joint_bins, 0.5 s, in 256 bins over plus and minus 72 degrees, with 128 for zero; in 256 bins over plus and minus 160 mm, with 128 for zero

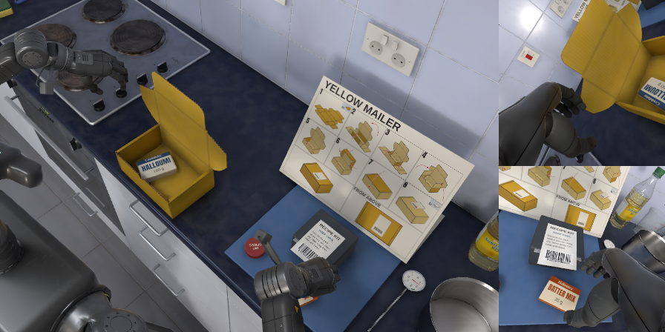R joints 57 89 -61 131 53 -66 80, 396 -362 98, 9 17 -98, 90 -44 1, 73, tips 15 3 125, 21 91 125, 4 91 125, -12 92 122, -27 93 108. L joints 62 77 -42 113 88 -61 -10, 465 324 222, 29 2 -96, -73 65 -21, 47, tips 15 -15 125, 21 -78 125, 4 -78 125, -12 -78 121, -27 -81 109. Torso joints 346. Base. Camera -38 -539 1108, 48 37 -80, 62 -78 1

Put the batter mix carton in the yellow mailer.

116 124 119 124 108 138 139 191 128 129 128 128 127 128 128 126 128 128 126 128 128 126 128 128 128 128 128 128 128 128 126 128 128 128 128 128 128 128 128 128 128 128 128 128 128 128 128 128 128 128
